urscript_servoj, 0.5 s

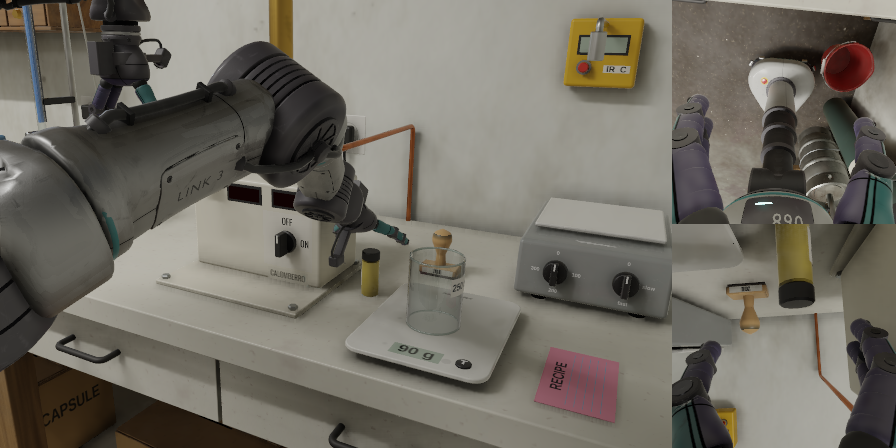R joints 108 11 28 60 -118 -18 2, 583 -163 919, 83 0 -56, -1 100 -1, 78, tips 0 -45 96, 8 44 97, -8 44 97. L joints 129 9 77 76 128 94 -26, 326 9 1072, 0 0 -100, 0 -100 0, 83, tips 0 50 96, 8 -49 97, -8 -49 97. Torso joints 284. Camera -114 -459 1169, 85 43 -29, 46 -89 1
servoj([1.8923, 0.2005, 0.4961, 1.0536, -2.0643, -0.3130, 0.0397]) # right
rq_move(15) # right
set_thumb([0.000, -0.045, 0.096]) # right
set_index([0.008, 0.044, 0.097]) # right
set_middle([-0.008, 0.044, 0.097]) # right
servoj([2.2460, 0.1576, 1.3463, 1.3261, 2.2389, 1.6447, -0.4546]) # left
rq_move(0) # left
set_thumb([0.000, 0.050, 0.096]) # left
set_index([0.008, -0.049, 0.097]) # left
set_middle([-0.008, -0.049, 0.097]) # left
set_torso([0.284])

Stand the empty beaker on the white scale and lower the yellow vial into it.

servoj([1.8715, 0.2012, 0.5054, 1.0397, -2.0967, -0.3168, 0.0629]) # right
rq_move(16) # right
